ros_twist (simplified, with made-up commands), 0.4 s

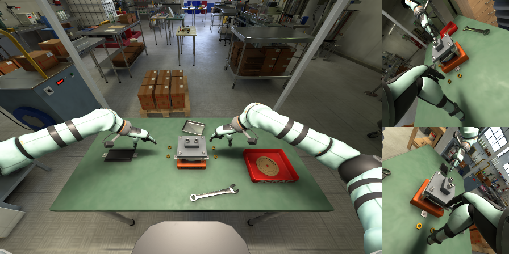R 462 -131 134, 0 -1 -100, 29 96 -1, 52, tips 13 -5 104, 13 82 105, 5 37 63. L 463 213 110, -1 0 -100, -29 96 0, 57, tips 12 9 104, 13 -86 105, 5 -37 63. Base. Head 0 42. Camera 117 1 599, 69 0 -73, 0 -100 0

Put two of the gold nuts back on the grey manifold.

right_twist: {linear: {x: -0.013, y: -0.026, z: -0.181}, angular: {x: 0.00, y: 0.01, z: 0.47}}
right_gripper: {position: 0.023}
right_thumb: {thumb_x: 0.000, thumb_y: 0.033, thumb_z: -0.001}
right_index: {index_x: 0.000, index_y: -0.038, index_z: -0.001}
right_middle: {middle_x: 0.000, middle_y: 0.000, middle_z: 0.000}
left_twist: {linear: {x: -0.010, y: -0.178, z: -0.118}, angular: {x: 0.00, y: 0.00, z: -0.49}}
left_gripper: {position: 0.035}
left_thumb: {thumb_x: 0.000, thumb_y: -0.020, thumb_z: 0.000}
left_index: {index_x: 0.000, index_y: 0.040, index_z: 0.001}
left_middle: {middle_x: 0.000, middle_y: 0.000, middle_z: 0.000}
cmd_vel: {linear: {x: 0.000, y: 0.000}, angular: {z: 0.000}}
head: {pan: 0.00, tilt: 0.00}
